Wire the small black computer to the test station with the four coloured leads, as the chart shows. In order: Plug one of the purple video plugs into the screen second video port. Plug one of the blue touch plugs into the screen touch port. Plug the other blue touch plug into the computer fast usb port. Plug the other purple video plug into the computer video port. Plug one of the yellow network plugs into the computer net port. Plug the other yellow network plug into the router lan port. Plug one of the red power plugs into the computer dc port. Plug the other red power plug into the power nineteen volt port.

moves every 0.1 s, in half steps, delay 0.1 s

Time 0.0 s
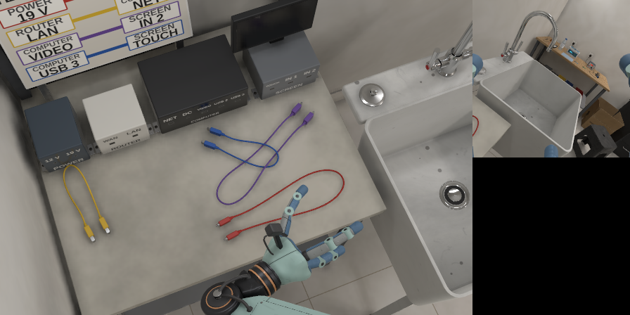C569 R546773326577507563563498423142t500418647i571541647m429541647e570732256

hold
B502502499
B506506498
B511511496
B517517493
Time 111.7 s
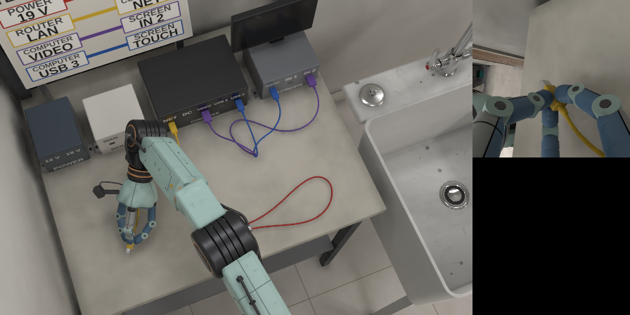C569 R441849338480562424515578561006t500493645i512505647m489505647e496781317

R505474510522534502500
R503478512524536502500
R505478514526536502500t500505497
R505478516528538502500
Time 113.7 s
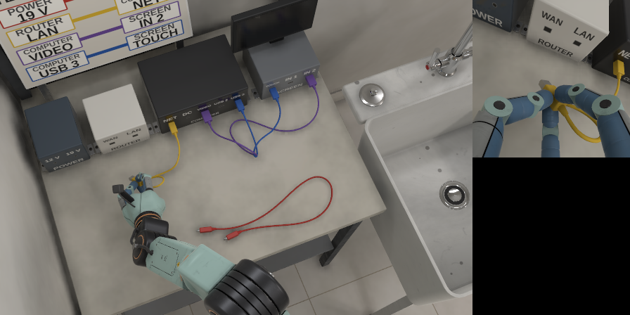C569 R445841368476557579597506525006t500493645i512506647m489505647e505737284

R496518530538528495500
R494518529536526495500
R496518526536526497500
R496518526536524497500
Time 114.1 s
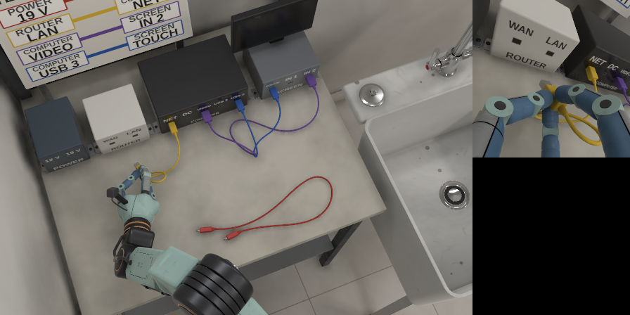C569 R445844375495534594600498506006t500493645i512506647m489505647e492749289

R498516526536524497500
R498516524536524501500
R496516524532522502500t500502499
R490518531520514500500m519497490
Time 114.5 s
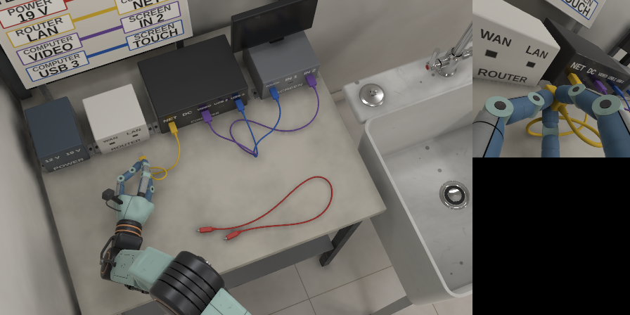C569 R446846381513509599599499487006t500493645i512506647m489505647e480766294

R487518537t500508496i484492491m516492491
R487518537
R487516535
R490510523i484492491
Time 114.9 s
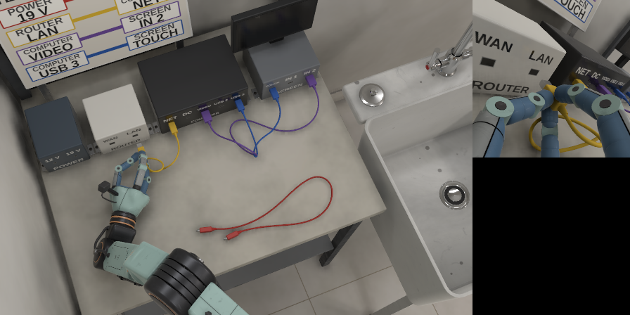C569 R443850389518503598598499482005t500494645i512506647m488505647e476779299

hold
hold
R500500500502500500500
R500500500
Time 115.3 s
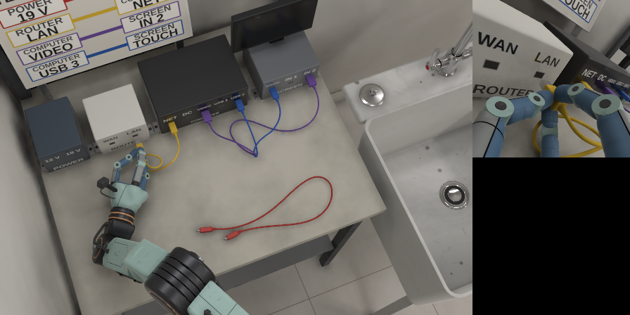C569 R442850390518503598598499482005t500494645i512505647m488505647e476780299

hold
Rt500508495i483492490m517492490
R496500504500498500500t500509494i482491489m518492489
R495500508500496500500
